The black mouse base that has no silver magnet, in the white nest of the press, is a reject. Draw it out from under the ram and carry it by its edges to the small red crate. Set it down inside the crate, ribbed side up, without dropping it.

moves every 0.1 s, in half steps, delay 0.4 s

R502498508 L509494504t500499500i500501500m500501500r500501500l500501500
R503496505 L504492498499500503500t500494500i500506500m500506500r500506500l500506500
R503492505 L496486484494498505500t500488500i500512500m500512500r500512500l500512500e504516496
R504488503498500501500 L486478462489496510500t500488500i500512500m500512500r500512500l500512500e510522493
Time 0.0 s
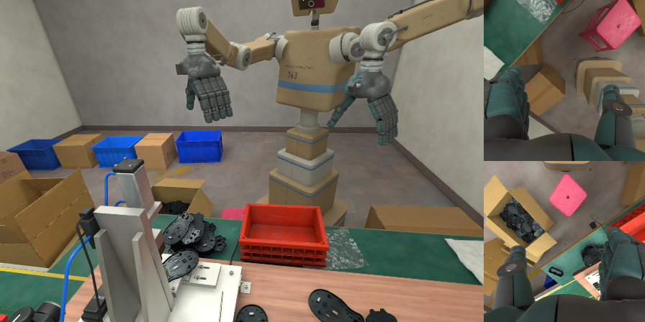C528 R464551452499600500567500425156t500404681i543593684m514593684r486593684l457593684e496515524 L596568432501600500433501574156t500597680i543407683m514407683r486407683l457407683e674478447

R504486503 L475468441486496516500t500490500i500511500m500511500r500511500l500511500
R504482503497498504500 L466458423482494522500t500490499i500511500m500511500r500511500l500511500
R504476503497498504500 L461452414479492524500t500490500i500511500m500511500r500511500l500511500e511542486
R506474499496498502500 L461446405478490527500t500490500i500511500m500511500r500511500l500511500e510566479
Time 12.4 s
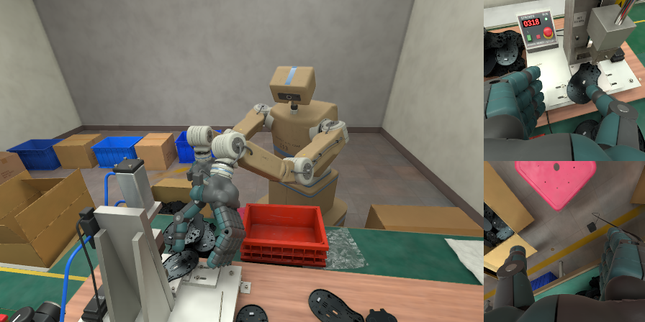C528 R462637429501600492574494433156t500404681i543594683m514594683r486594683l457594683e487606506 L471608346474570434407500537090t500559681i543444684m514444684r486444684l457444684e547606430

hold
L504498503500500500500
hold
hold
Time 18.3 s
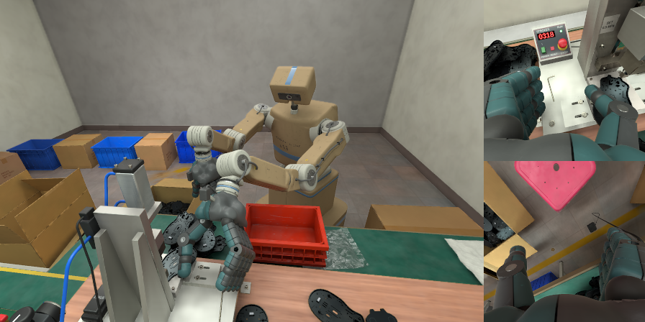C528 R463637429501600493574494433156t500404681i543593684m514593684r486593684l457593684e487606505 L477611332477558422406508534087t500556680i543444684m514444684r486444684l457444684e550612428

L498494505t500517500i500493500m500493500r500493500l500493500
L499486503t500525499i500488500m500488500r500488500l500488500
L498480501t500533497i500483500m500483500r500483500l500483500
L501480502t500530496i500482500m500482500r500482500l500482500
Rl500494502 L505484502500500500500t500517499i500483500m500483500r500483500l500483500
R505516511 L504492503501502502500t500508502i500482500m500482500r500482500l500482500
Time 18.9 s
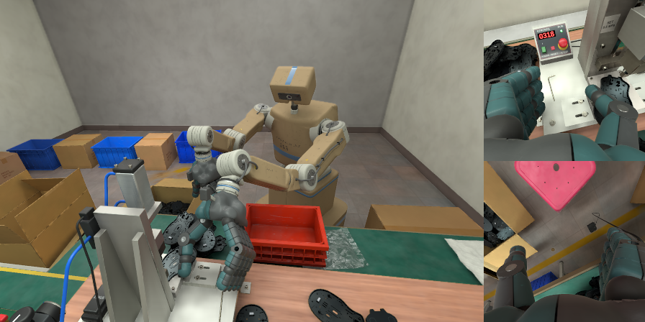C528 R463637429501600493574494433156t500404681i543593684m514593684r486593684l457593684e487606505 L477611332477558422406508533090t500558681i543442684m514442684r486442684l457442684e550612428

L500496504503502501500t500505503i500490501m500490501r500490501l500490501
Lt500503502i500495501m500495501r500495501l500495501
L500496504503500501500t500504500i500495500m500495500r500495500l500495500
L500498504505502502500i500495499m500495499r500495499l500495499
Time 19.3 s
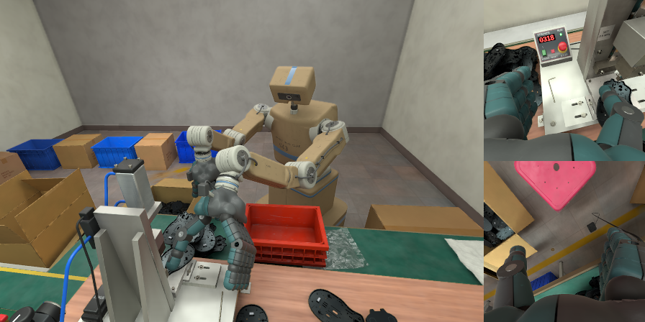C528 R463637429501600492574494433156t500404681i543593684m514593684r486593684l457593684e487606505 L477608332477559423406508534141t500588679i543422684m514422684r486422684l457422684e550609428

hold
L503498505504502500500
L503500505504502500500
L502498504505500502500
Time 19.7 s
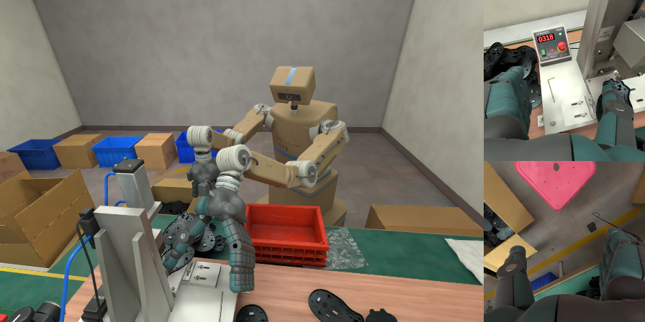C528 R463637429501600493574494433156t500404681i543593683m514593683r486593683l457593683e487606505 L477608332476560424407507535156t500594681i543410685m514410685r486410685l457410685e550608428

L500498504505500502500
L500496504504502500500
L503496505504502500500
L503498505
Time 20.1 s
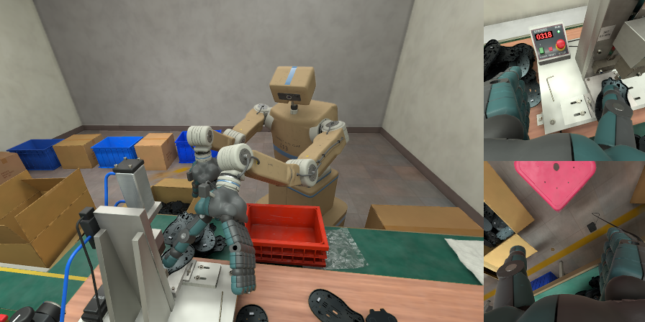C528 R463637429501600492574494433156t500404681i543593683m514593683r486593683l457593683e487606505 L477608333474563426407505537156t500596680i543407684m514407684r486407684l457407684e550606427

L503500505503502501500
L500500504505502502500
hold
L501496506503502501500
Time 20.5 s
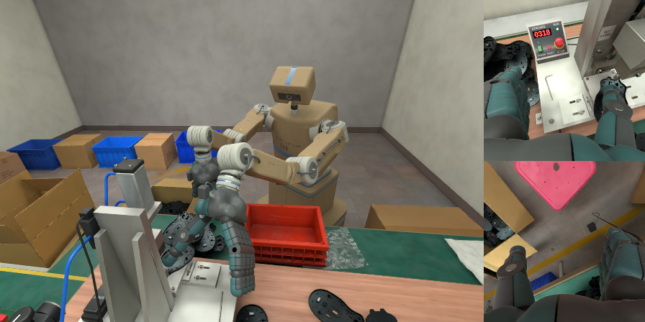C528 R463637429501600492574494433156t500404681i543593683m514593683r486593683l457593683e487606505 L476608333473565429407503538156t500596680i543407684m514407684r486407684l457407684e550603427

L503498505503502501500
L502498504503500501500
L502500504
L501504506
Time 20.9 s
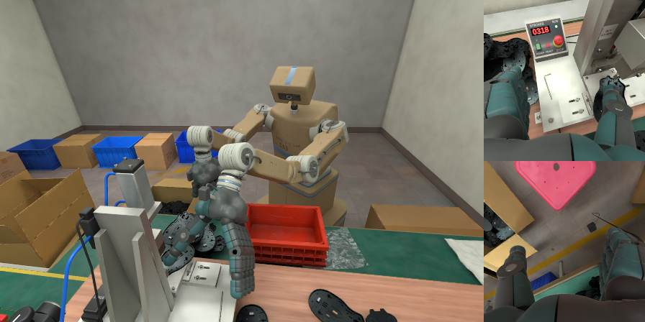C528 R463637429501600492574494433156t500404681i543593683m514593683r486593683l457593683e487606505 L476609333472567431408501539156t500596680i543407684m514407684r486407684l457407684e550602427

L503508505
L502508504
L502506504
L503506505
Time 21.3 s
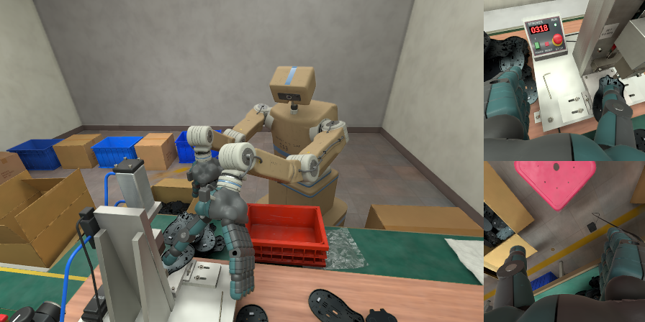C528 R463637429501600492574494433156t500404681i543593683m514593683r486593683l457593683e487606505 L476609333471568433408500539156t500596680i543407684m514407684r486407684l457407684e551601427

L505504506
L511502508
L514502511
L514500511
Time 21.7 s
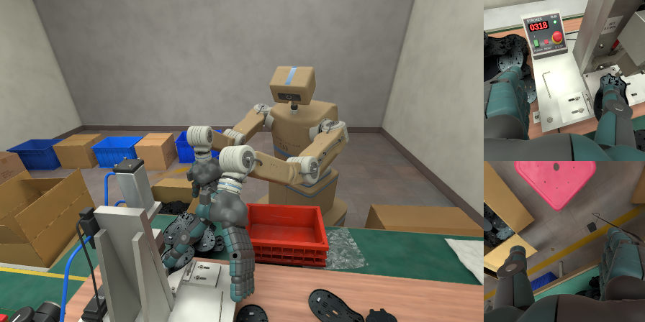C528 R463637429501600492574494433156t500404681i543593683m514593683r486593683l457593683e487606505 L476611333471568433408500539156t500596680i543407684m514407684r486407684l457407684e551603427

L517500512
L517500512
Rl500494503 L515500508
L513500507
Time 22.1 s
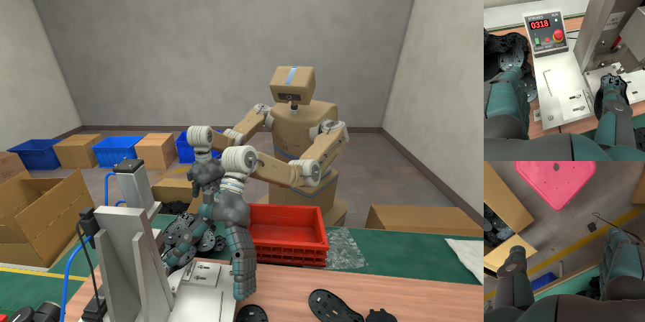C528 R463637429501600493574494433156t500404681i543593683m514593683r486593683l457593683e487606505 L478612334471568433408499539156t500597680i543407684m514407684r486407684l457407684e553607426

hold
hold
hold
L506500499
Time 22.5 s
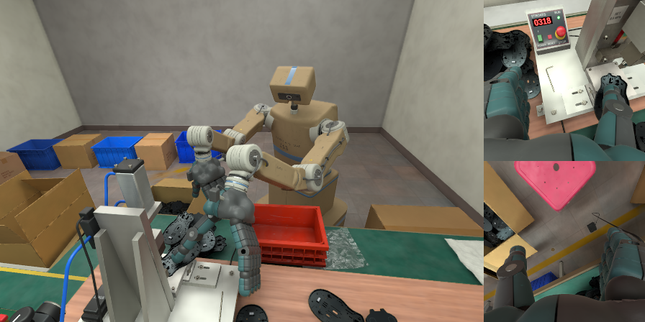C528 R463637429501600493574494433156t500404681i543594683m514594683r486594683l457594683e487606505 L480612336470568433408499539156t500597680i543407684m514407684r486407684l457407684e555610425

L509500496
Rl500493503 L510502493t500499501
L511500490
L511500490
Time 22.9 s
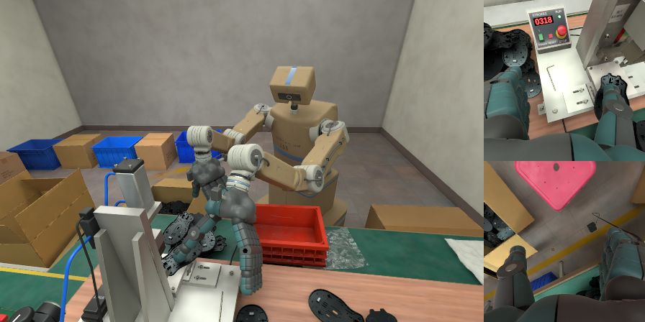C528 R463637429501600493574494433156t500404681i543594683m514594683r486594683l457594683e487606505 L481612337470568433408499539156t500597680i543407684m514407684r486407684l457407684e555611424

L510500493t500496502
hold
hold
Lt500496502
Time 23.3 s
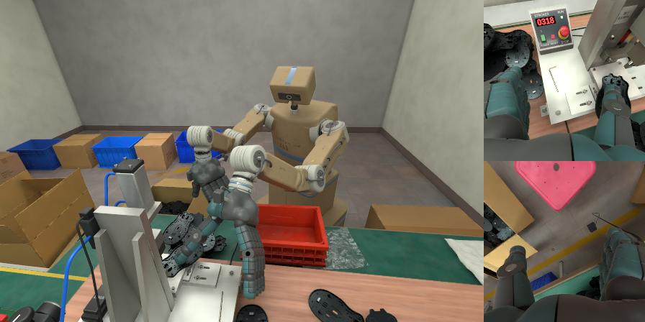C528 R463637429501600493574494433156t500404681i543594683m514594683r486594683l457594683e487606505 L483612335470568433408499540156t500599679i543407684m514407684r486407684l457407684e556611424

hold
Rl500492503
L504494500t500496501
L504486500t500495501i500503500m500503500r500503500l500503500
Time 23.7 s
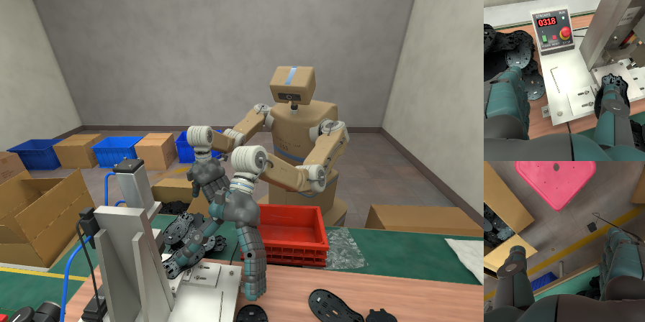C528 R463637429501600493574494433156t500404681i543594683m514594683r486594683l457594683e487606505 L483612334470568433408499540156t500597680i543407684m514407684r486407684l457407684e557610423

L503478501t500491500i500508500m500508500r500508500l500508500
L499476503t500490499i500512500m500512500r500512500l500512500
L497482508499500498500t500491499i500511500m500511500r500511500l500511500
L495492512t500491499i500511500m500511500r500511500l500511500
L491496513499500498500t500491499i500511500m500511500r500511500l500511500
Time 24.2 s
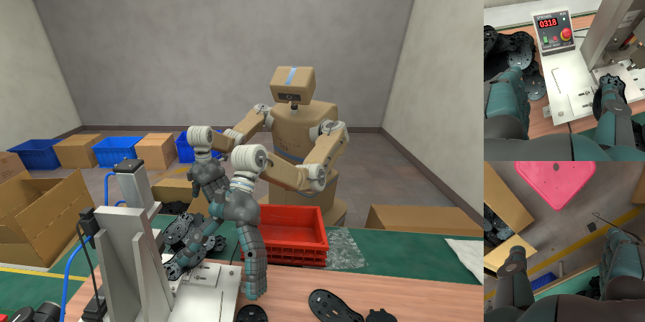C528 R463637429501600492574494433156t500404681i543593683m514593683r486593683l457593683e487606505 L483610334471568433408499539156t500593682i543409684m514409684r486409684l457409684e557609423

L489496514499500498500t500490499i500511499m500511499r500511499l500511499
L488496515500500496500t500490499i500510499m500510499r500510499l500510499
L487494518t500489500i500511500m500511500r500511500l500511500
L486492521499498498500t500489500i500512500m500512500r500512500l500512500
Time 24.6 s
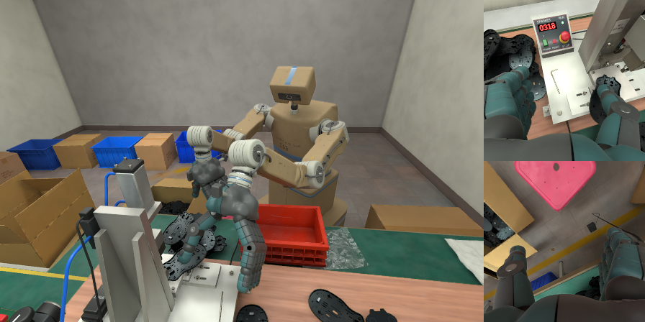C528 R463637429501600492574494433156t500404681i543593684m514593684r486593684l457593684e487606505 L482608335472569433408500539134t500582681i543423684m514423684r486423684l457423684e555607424

L485494519500498496500t500488500i500506500m500506500r500506500l500506500
L483494520i500505500m500505500r500505500l500505500
L482492522501500497500t500496500
L484496522500500496500t500500499i500501500m500501500r500501500l500501500
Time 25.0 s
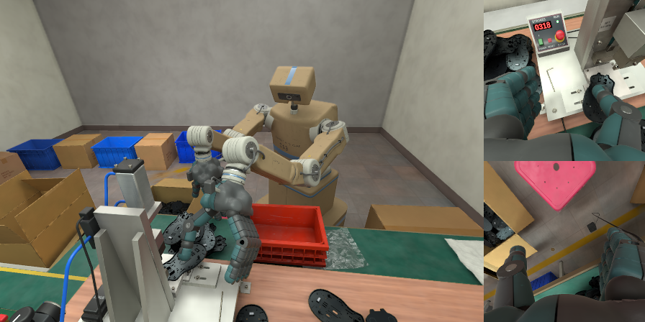C528 R463637429501600492574494433156t500404681i543593683m514593683r486593683l457593683e487606505 L479607338473569433408503539110t500571681i543436683m514436683r486436683l457436683e552605426

L482494522t500496500i500503500m500503500r500503500l500503500
L484494522498500496500t500498500i500501500m500501500r500501500l500501500
L485496523500500496500t500496500i500502500m500502500r500502500l500502500
L483498524500500496500t500499500i500499500m500499500r500499500l500499500
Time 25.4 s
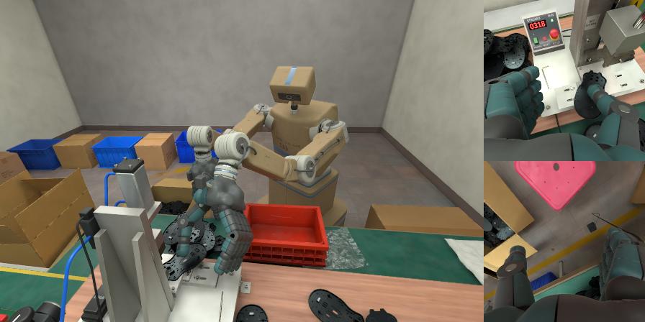C528 R463637429501600492574494433156t500404681i543593683m514593683r486593683l457593683e487606505 L475607341476570433408505539095t500563681i543442684m514442684r486442684l457442684e548603429

L484494522500500496500i500499500m500499500r500499500l500499500
L484498522i500499500m500499500r500499500l500499500
L486500521499500498500i500501500m500501500r500501500l500501500
L487502518500498496500i500501500m500501500r500501500l500501500
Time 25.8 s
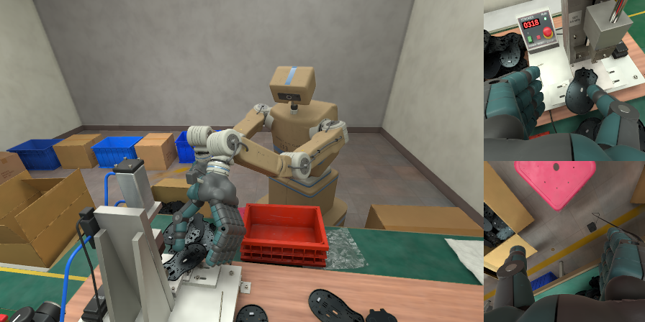C528 R463637429501600492574494433156t500404681i543593683m514593683r486593683l457593683e487606505 L471606346478571433408508539092t500561680i543443684m514443684r486443684l457443684e545601432

L487500518
L489500519499500498500
L493504517499500498500
L492502515501500497500
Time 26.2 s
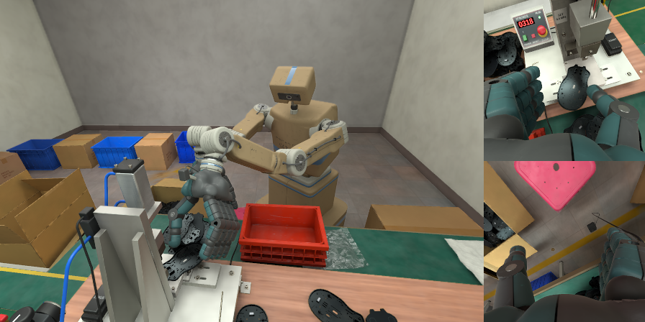C528 R463637429501600493574494433156t500404681i543593683m514593683r486593683l457593683e487606505 L467607349480571433408511538092t500560680i543443684m514443684r486443684l457443684e541599435

L494500514
hold
hold
hold
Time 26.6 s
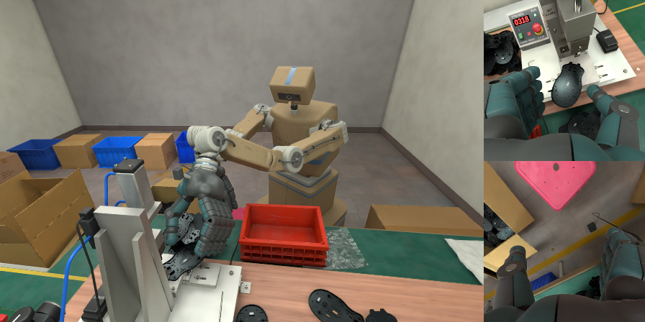C528 R463637429501600493574494433156t500404681i543593683m514593683r486593683l457593683e487606505 L464608352482572433408512538092t500560680i543443684m514443684r486443684l457443684e539597438

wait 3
L504496507
hold
L504496504
hold
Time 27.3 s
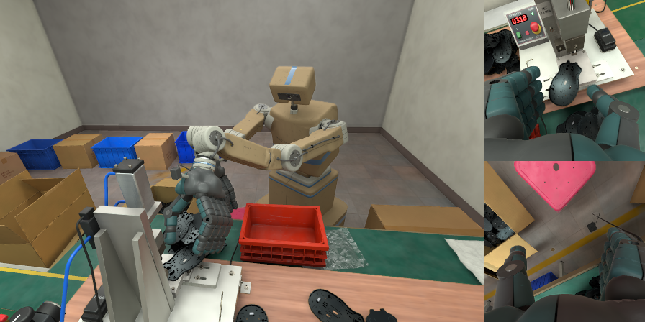C528 R463637429501600493574494433156t500404681i543593683m514593683r486593683l457593683e487606505 L463608353482572433408513538091t500560680i543443684m514443684r486443684l457443684e538596439

hold
L504502504504498503500
Rl500492503 L507506505508494507500t500497500i500501500m500501500r500501500l500501500
L509508504510492511500t500499500
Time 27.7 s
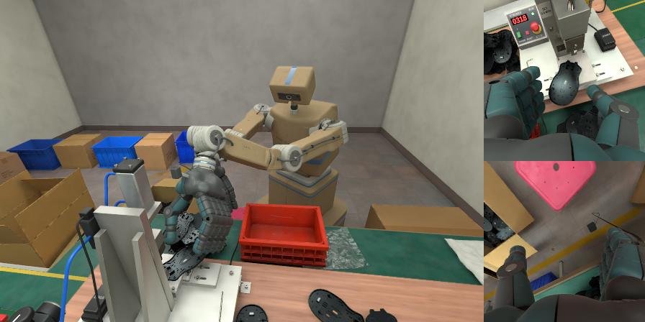C528 R463637429501600493574494433156t500404681i543593683m514593683r486593683l457593683e487606505 L464608353482572433408513538091t500560680i543443684m514443684r486443684l457443684e538596439

L511510504511492512500t500497500
L511510504513492512500t500499500
L511510504513492512500
L509510504509494509500
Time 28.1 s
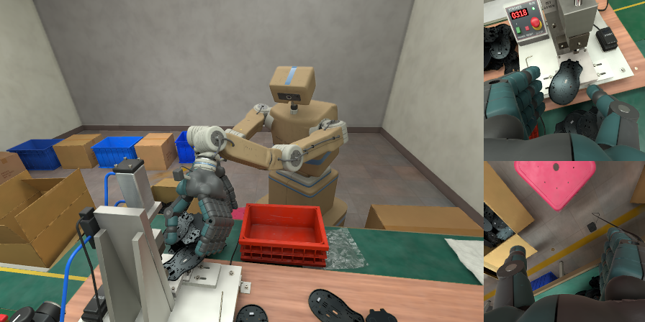C528 R463637429501600492574494433156t500404681i543593683m514593683r486593683l457593683e487606505 L464609354482574435407508536091t500560680i543443684m514443684r486443684l457443684e539596438

L505514502505496506500
L503512501
L501510502t500497500i500503500m500503500r500503500l500503500
L501506502t500491500i500508500m500508500r500508500l500508500
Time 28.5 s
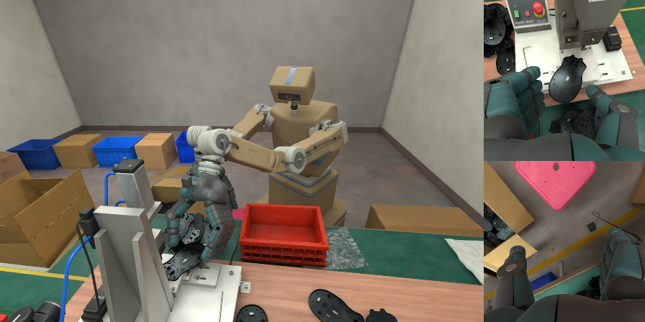C528 R463637429501600492574494433156t500404681i543593683m514593683r486593683l457593683e487606505 L466612354479578441405497530089t500559680i543444684m514444684r486444684l457444684e541597436

L500504500t500488500i500512500m500512500r500512500l500512500
Lt500488500i500512500m500512500r500512500l500512500
L502498504500500500500t500497500i500501500m500501500r500501500l500501500
Lt500492499i500502500m500502500r500502500l500502500
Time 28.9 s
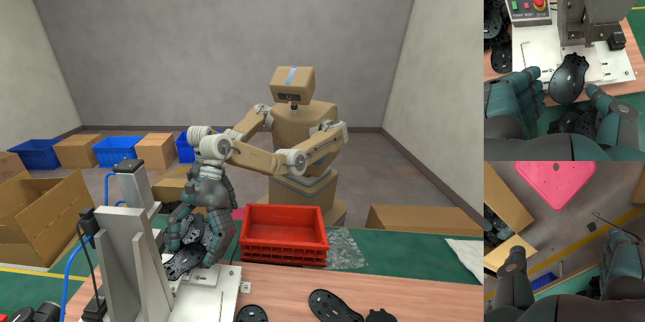C528 R463637429501600492574494433156t500404681i543593683m514593683r486593683l457593683e487606505 L466615353478578442404494529087t500558680i543445684m514445684r486445684l457445684e541599435

Lt500486498i500504499m500504499r500504499l500504499
L504496504t500483497i500507499m500507499r500507499l500507499
Lt500486498m500507499
Lt500484497i500508499m500510499r500508499l500508499
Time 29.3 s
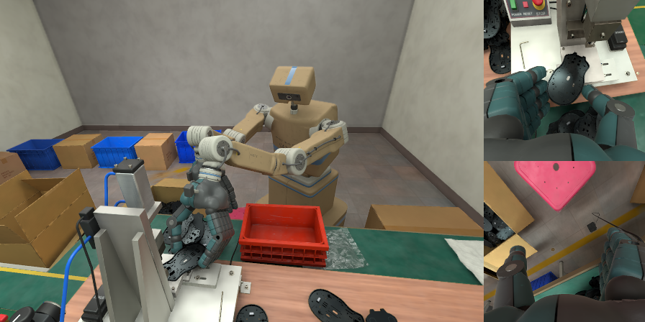C528 R463637429501600492574494433156t500404681i543593683m514593683r486593683l457593683e487606505 L466616352478579442404494529070t500550680i543454684m514454684r486454684l457454684e541598435

Rl500491504
hold
Li500508499m500509499r500508499l500508499
L504492507
L505484513
L509470527
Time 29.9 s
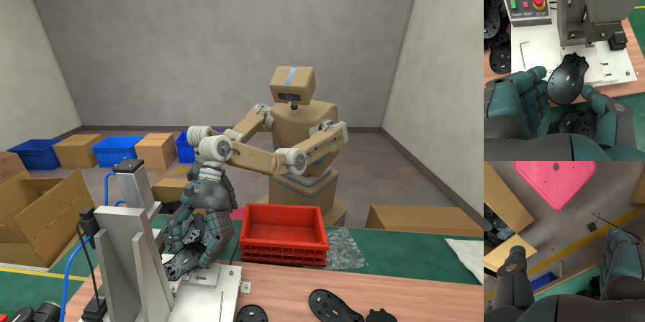C528 R463637429501600492574494433156t500404681i543593683m514593683r486593683l457593683e487606505 L466616352478579442404494529065t500546680i543455683m514455683r486455683l457455683e541598435

L515462539
L525458550
L535460561
L540464567
L540466565502498499500
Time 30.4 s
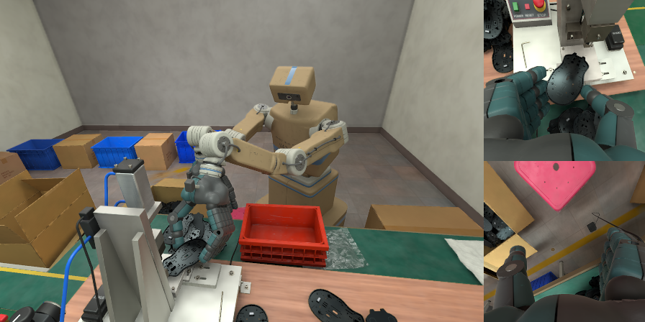C528 R463637429501600492574494433156t500404681i543593684m514593684r486593684l457593684e487606505 L466613355478578442404494529065t500546680i543455683m514455683r486455683l457455683e541599435

L530470550
L520478535
L512490519
hold
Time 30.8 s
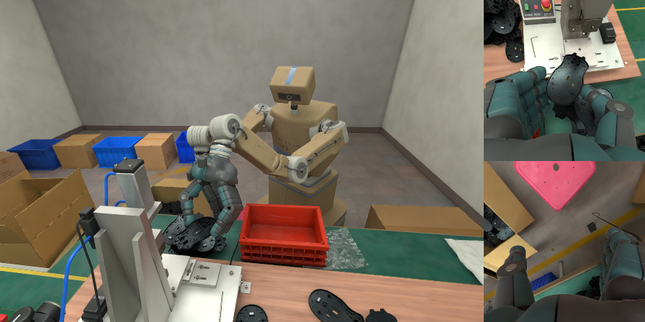C528 R463637429501600493574494433156t500404681i543594684m514593684r486593684l457594684e487605505 L473604367477578442404494529065t500546680i543455683m514455683r486455683l457455683e543607434

hold
hold
hold
hold
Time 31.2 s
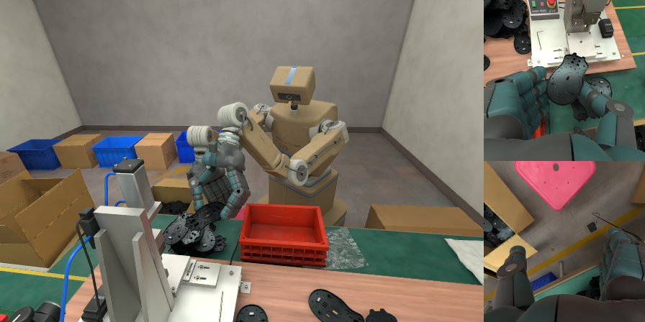C528 R463637429501600493574494433156t500404681i543594683m514594683r486594683l457594683e487605505 L478600375478578442404494528065t500546680i543455683m514455683r486455683l457455683e543610434

R506510513 L502488504
R507492514e518450495 L502470504e503474505
R508472516511502504500e522426500 L503454505498500501500e505456511
R508460516l500491503e524408504 L504446507e507448514
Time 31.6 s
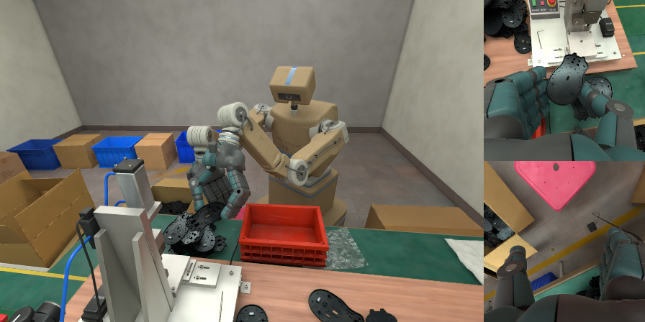C528 R463637429501600493574494433156t500404681i543594683m514594683r486594683l457594683e487606505 L478600375478579442404494528065t500546680i543455683m514455683r486455683l457455683e543609434

R507464510l500498501e521408503 L503462505e507456514
R502484508503500501500l500501499e516430501 L497488499e504474509
R501502506502500499500e509464500 L495508498502500499500
hold
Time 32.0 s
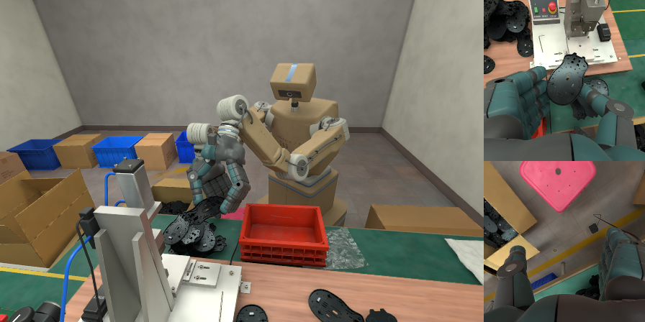C528 R463633430500600496573497432156t500404681i543592684m514592684r486592684l457592684e488600506 L478593375478578442404494528065t500546680i543455683m514455683r486455683l457455683e544604435

hold
hold
R505496511
L507496501500502500500
